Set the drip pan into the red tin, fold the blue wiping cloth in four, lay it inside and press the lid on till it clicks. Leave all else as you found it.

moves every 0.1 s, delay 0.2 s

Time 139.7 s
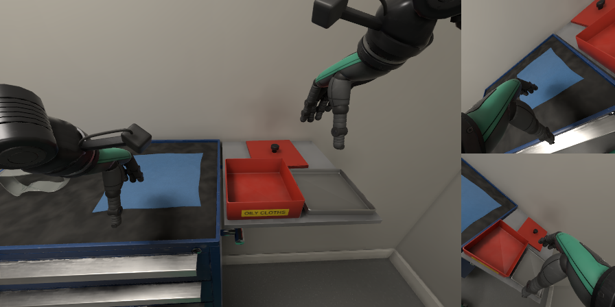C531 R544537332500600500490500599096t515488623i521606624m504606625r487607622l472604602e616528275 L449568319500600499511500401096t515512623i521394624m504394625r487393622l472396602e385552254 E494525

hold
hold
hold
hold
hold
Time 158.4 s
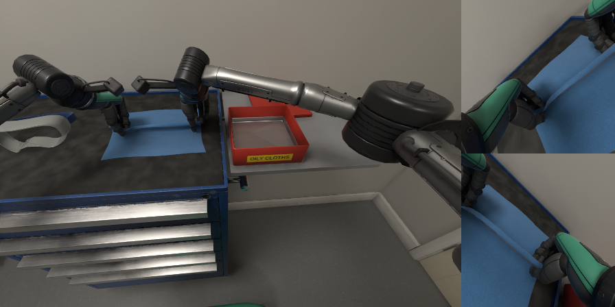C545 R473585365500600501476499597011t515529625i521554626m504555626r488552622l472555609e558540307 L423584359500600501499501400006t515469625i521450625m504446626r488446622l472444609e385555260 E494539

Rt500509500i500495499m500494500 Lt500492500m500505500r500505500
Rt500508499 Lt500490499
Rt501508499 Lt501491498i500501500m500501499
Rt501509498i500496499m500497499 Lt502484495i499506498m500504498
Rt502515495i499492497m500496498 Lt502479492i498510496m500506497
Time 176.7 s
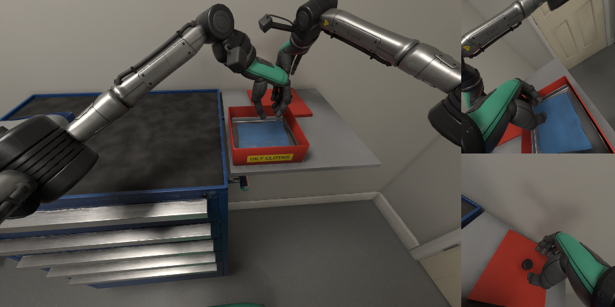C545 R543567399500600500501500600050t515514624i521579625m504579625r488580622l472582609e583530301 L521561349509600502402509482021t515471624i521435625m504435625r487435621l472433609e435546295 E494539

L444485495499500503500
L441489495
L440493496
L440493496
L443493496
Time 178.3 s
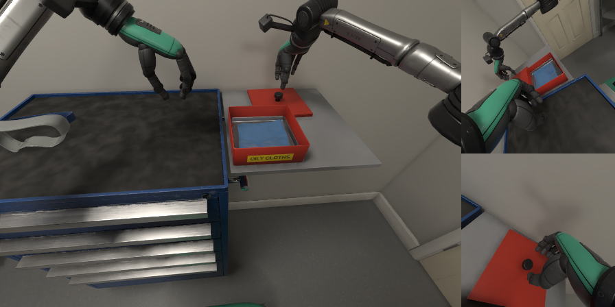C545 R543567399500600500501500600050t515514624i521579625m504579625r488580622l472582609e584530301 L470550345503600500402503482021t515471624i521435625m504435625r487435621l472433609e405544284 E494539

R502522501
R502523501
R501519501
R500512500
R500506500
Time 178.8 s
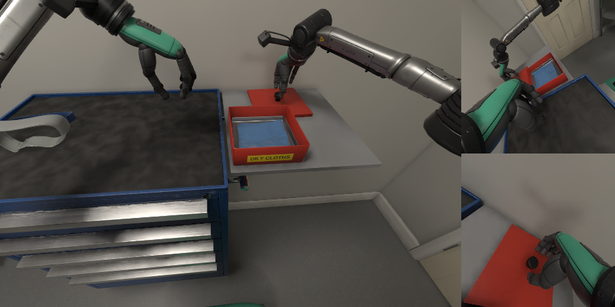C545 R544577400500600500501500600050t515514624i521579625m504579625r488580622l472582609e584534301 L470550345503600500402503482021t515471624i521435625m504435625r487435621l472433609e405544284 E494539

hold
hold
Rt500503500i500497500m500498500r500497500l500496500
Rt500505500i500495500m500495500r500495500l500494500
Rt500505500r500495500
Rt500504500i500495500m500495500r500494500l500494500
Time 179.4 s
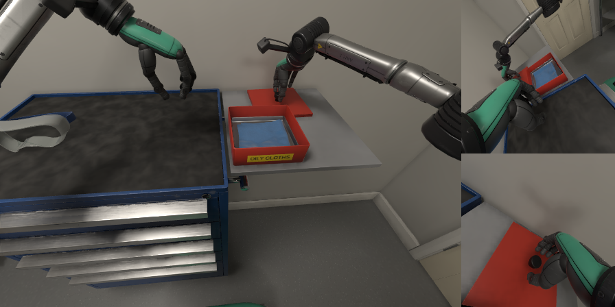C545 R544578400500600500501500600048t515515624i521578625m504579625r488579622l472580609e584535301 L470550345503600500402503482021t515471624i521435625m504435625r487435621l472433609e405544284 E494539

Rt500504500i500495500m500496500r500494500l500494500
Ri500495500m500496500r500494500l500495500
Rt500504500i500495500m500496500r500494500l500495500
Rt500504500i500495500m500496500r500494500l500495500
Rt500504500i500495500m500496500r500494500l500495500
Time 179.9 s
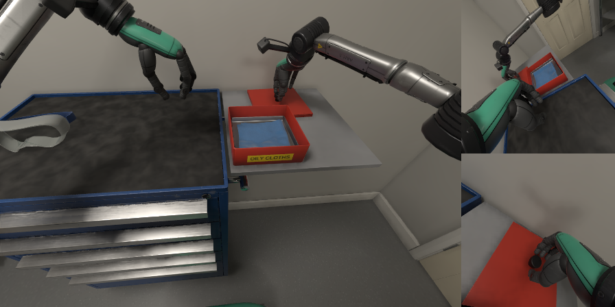C545 R544578400500600500501500600035t515521624i521571625m504572625r488570622l472571609e584535301 L470550345503600500402503482021t515471624i521435625m504435625r487435621l472433609e405544284 E494539

Rt500504500i500495500m500496500r500494500l500495500
Rt500504500i501500500m500496500r500494499l500495500
Rt500504500i500501500m500496500r500494499l500495500
Rt500499500m500496500r500494500l500495500
Rt500501500i500498500m500501500r500501500l500499500
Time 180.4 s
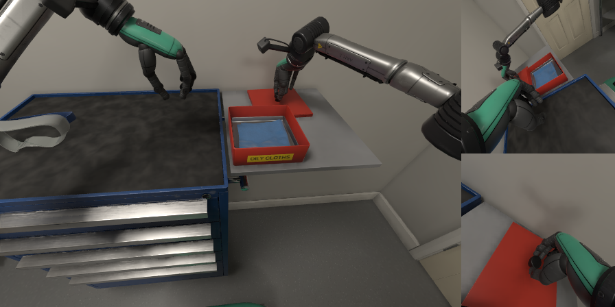C545 R544578400500600500501500600025t515526624i521566626m504565625r488560622l472563609e584535301 L470550345503600500402503482021t515471624i521435625m504435625r487435621l472433609e405544284 E494539

Rt501512497i500493498m500498499r500502500
Rt502523493i499488497m500496498
Rm500495498
R500497500i499488497m500494498
R500492500t502518494
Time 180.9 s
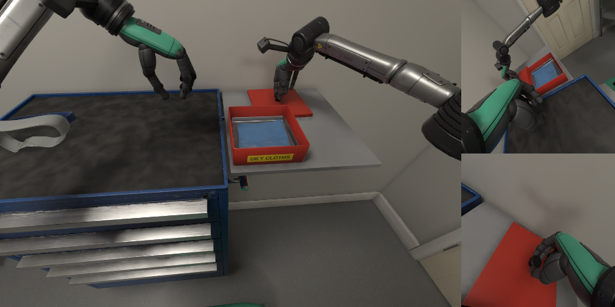C545 R544578400500600500501500600022t515529624i521565625m504565625r488559621l472561609e584535301 L470550345503600500402503482021t515471624i521435625m504435625r487435621l472433609e405544284 E494539

R500481499i500487496
R500471498t502518495m501493498
R499461496t502519494
R497458490
R494461478t502523492i499485495m500493497
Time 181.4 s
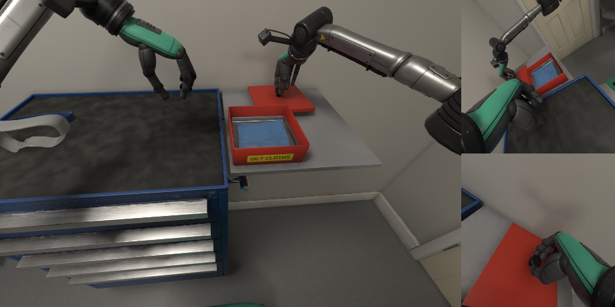C545 R544572399500600500501500600021t515529624i521566626m504565625r488560621l472561609e584532301 L470550345503600500402503482021t515471624i521435625m504435625r487435621l472433609e405544284 E494539

R491470465499500501500t503525491i499484495m500492497
R489482453497502502500t503526490i499483494m500491496
R487490447496503502500
R487496446496503503500
R487499448496502503500
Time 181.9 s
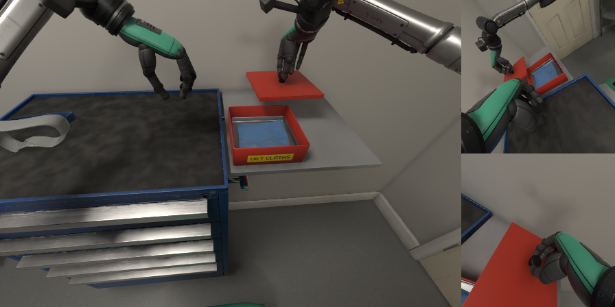C545 R539556384498600498503502600020t515530624i522565626m503564625r488560621l472561609e594526295 L470550345503600500402503482021t515471624i521435625m504435625r487435621l472433609e405544284 E494539

R489502455496502503500
R491504464
R494503476
R496502486
R498501494
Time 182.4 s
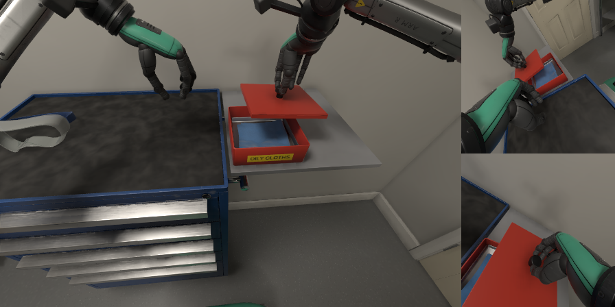C545 R533556362494600494506506600020t515530624i522565626m503564625r488560621l472561609e601527290 L470550345503600500402503482021t515471624i521435625m504435625r487435621l472433609e405544284 E494539

R499501498499500500500
hold
R500499500
hold
hold
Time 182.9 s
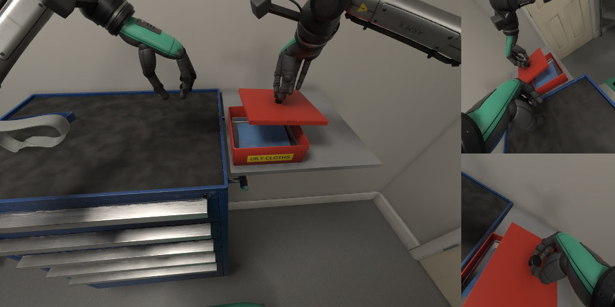C545 R533557359494600493506507600020t515530624i522565626m503564625r488560621l472561609e602527290 L470550345503600500402503482021t515471624i521435625m504435625r487435621l472433609e405544284 E494539

hold
hold
R499499499
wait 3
R499499498
R496500495
R493501491501501500500
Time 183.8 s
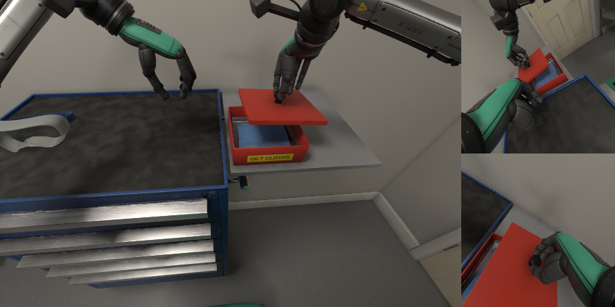C545 R532557359494600493506507600020t515530624i522565626m503564625r488560621l472561609e601527290 L470550345503600500402503482021t515471624i521435625m504435625r487435621l472433609e405544284 E494539

R490502487
R489503485502501500500
R488504485502501500500
R490505487
R492506490
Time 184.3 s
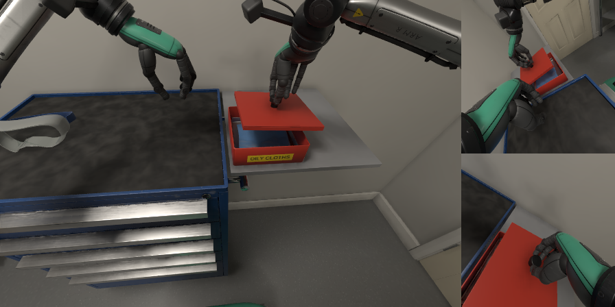C545 R529558355494600495507506600020t515530624i522565626m503564625r488560621l472561609e601527290 L470550345503600500402503482021t515471624i521435625m504435625r487435621l472433609e405544284 E494539

R495506494500501500500
R497507496t504525491i498482493m501491496
R497505496
R497503496
R497501496
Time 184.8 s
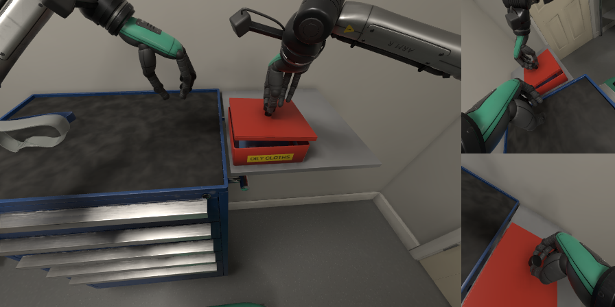C545 R525561350494600496508504600020t515530624i522565626m503564625r488560621l472561609e601528290 L470550345503600500402503482021t515471624i521435625m504435625r487435621l472433609e405544284 E494539

R497502496
R497503497
R498504497
R498504497
R498504497
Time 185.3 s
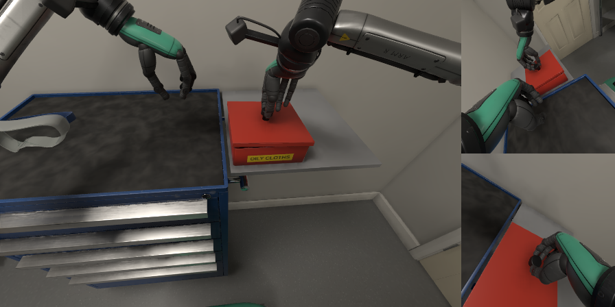C545 R524563349494600496508504600020t515530624i521565625m504564625r488560621l472561609e601529290 L470550345503600500402503482021t515471624i521435625m504435625r487435621l472433609e405544284 E494539

R499504498500500500500
R499504498
R500503499
R500502499
hold
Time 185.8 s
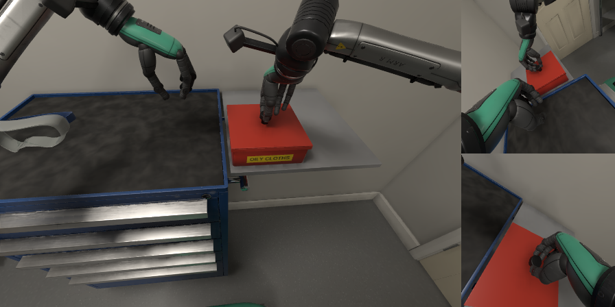C545 R523565348494600497508504600020t515529624i521565625m504564624r488560621l472561609e601530291 L470550345503600500402503482021t515471624i521435625m504435625r487435621l472433609e405544284 E494539

hold
R500503500
R500505500
R500507499
R500510499
R500512500
R500514500
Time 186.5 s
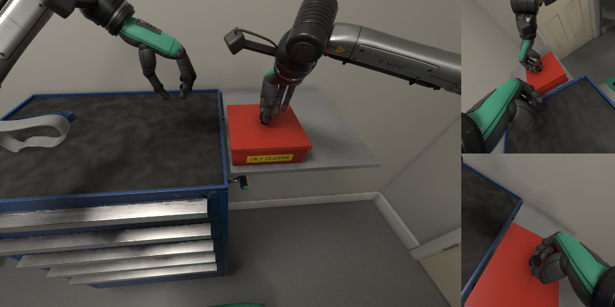C545 R523566348494600497508503600020t515529624i521565625m504563624r488560621l472561609e601530291 L470550345503600500402503482021t515471624i521435625m504435625r487435621l472433609e405544284 E494539

R500515499t503527490i499485496m501493499
R500515499
hold
R500516500
hold
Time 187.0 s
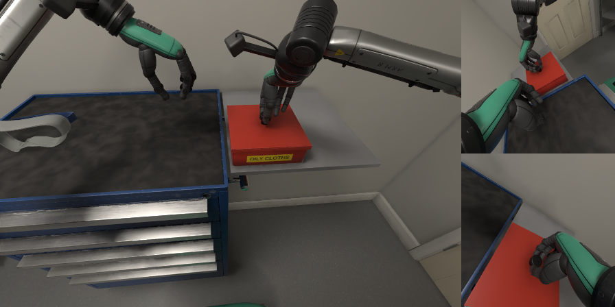C545 R523566349493600498508502600020t515530624i522565625m504564625r488560621l472561609e601531291 L470550345503600501402503482021t515471624i521435625m504435625r487435621l472433609e405544285 E494539

hold
R499513500
R499510500
R500505500
R500501500
R499499500
R499497499
hold
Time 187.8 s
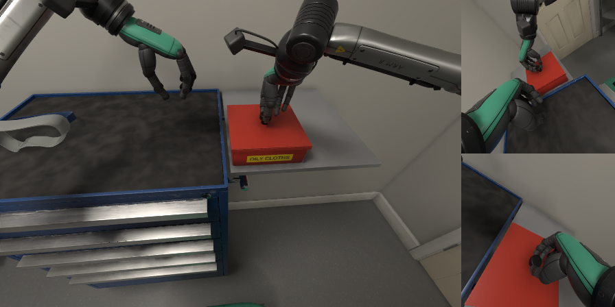C545 R523566348494600497508504600021t515530624i522565626m504564625r488560621l472561609e601530291 L470550345503600500402503482021t515471624i521435625m504435625r487435621l472433609e405544284 E494539

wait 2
Rt501514496i499492498m500496499
Rt500499500i500499500m500499500
Ri500501500m500501500r500501500l500501500
Rt500499500i500502500m500502500r500502500l500502500
Rt500499500i500502500m500502500r500503500l500503500
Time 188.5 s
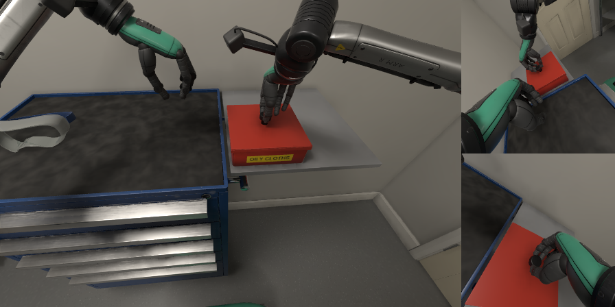C545 R523565348494600497508504600022t515529624i522566626m504565626r488560621l472561609e601530290 L470550345503600500402503482021t515471624i521435625m504435625r487435621l472433609e405544284 E494539

R500500500t500497500i500502500m500503500r500504500l500504500
Rt500493500i500505499m501507499r500510500l500510500
Rt500494500i499504499r500510500l500510500
Ri499502499m500503499
Rt500499500
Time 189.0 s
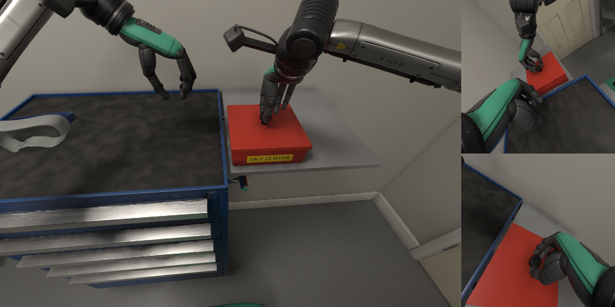C545 R523565348494600496508504600033t515524624i522571626m504571625r488567621l472569609e601530291 L470550345503600500402503482021t515471624i521435625m504435625r487435621l472433609e405544284 E494539

R500497500t500495500i500504500m500504500r500506500l501506500
R500493499t500492500i500508500m500507500r500509500l501507500
R500486499l501507500
R501479498r500504500l500505500
R505472495
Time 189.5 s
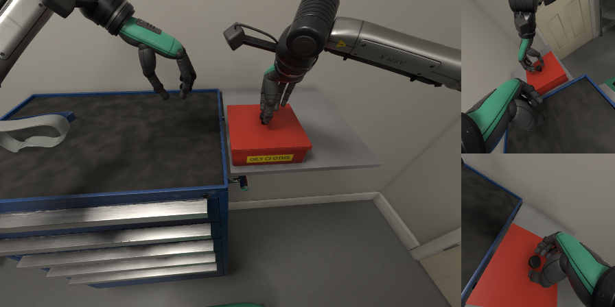C545 R523563348494600496508504600047t515516624i521577625m504578625r488579622l473579609e601529291 L470550345503600500402503482021t515471624i521435625m504435625r487435621l472433609e405544284 E494539

R511469489
R518468482
R525468476
R528468472
R528469472e520490477 Le500500500
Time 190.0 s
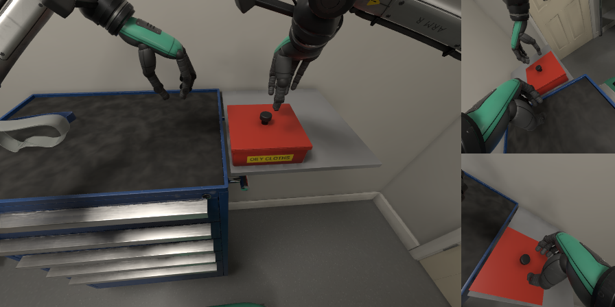C545 R528549343494600497508504600052t515514624i521580625m504580625r488581621l473583609e605524286 L470550345503600500402503482021t515471624i521435625m504435625r487435621l472433609e405544284 E494539

R522474477
R515482484
R508490491
R504496497
hold
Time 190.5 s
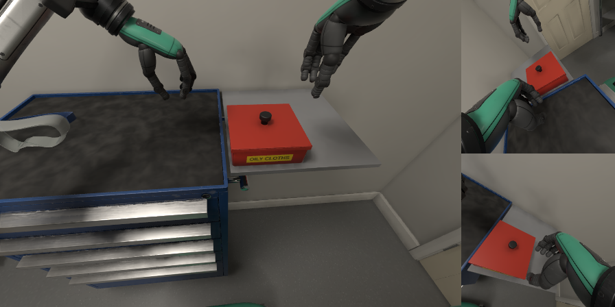C545 R539537332494600497508504600052t515514624i521580625m504580625r488581621l473583609e612521278 L470550345503600500402503482021t515471624i521435625m504435625r487435621l472433609e405544284 E494539

hold
hold
hold
hold
hold
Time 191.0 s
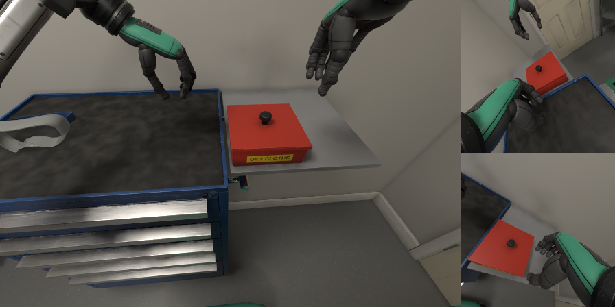C545 R539536332494600496508504600052t515514624i521580625m504580625r488581621l473583609e612521278 L470550345503600500402503482021t515471624i521435625m504435625r487435621l472433609e405544284 E494539

hold
hold
hold
hold
hold
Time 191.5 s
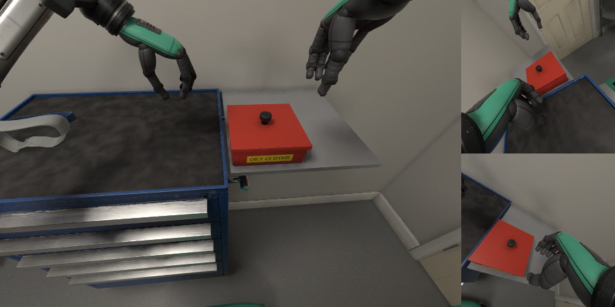C545 R539536332494600496508504600052t515514624i521580625m504580625r488581621l473583609e612521278 L470550345503600500402503482021t515471624i521435625m504435625r487435621l472433609e405544284 E494539

done
